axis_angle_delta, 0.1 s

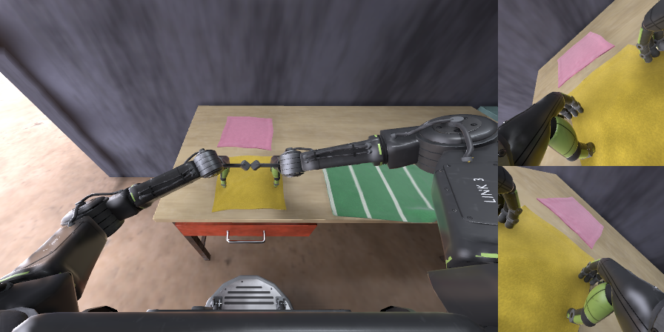R 515 -105 825, 0 0 -100, 100 1 0, 60, tips 15 9 124, 21 84 126, 4 85 125, -12 85 122, -28 87 110. L 511 95 828, 0 0 -100, -100 1 0, 60, tips 15 -9 124, 21 -84 126, 4 -84 125, -12 -85 121, -27 -87 109. Base. Head 0 49. Camera 102 0 1363, 66 0 -75, 0 -100 0

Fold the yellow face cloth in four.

right position: 0.0 0.0 0.0; gripper: 6.1; thumb: 0.0 0.0 0.0; index: 0.0 0.0 0.0; middle: 0.0 -0.1 0.0; ring: 0.0 0.0 0.0
left position: 0.0 -0.1 -0.1; gripper: 6.0; thumb: 0.0 -0.1 0.1; index: 0.0 0.0 0.0; middle: 0.0 0.0 0.0; ring: 0.0 0.0 0.0; little: 0.0 0.0 0.0
base: 0.0 0.0 0.0
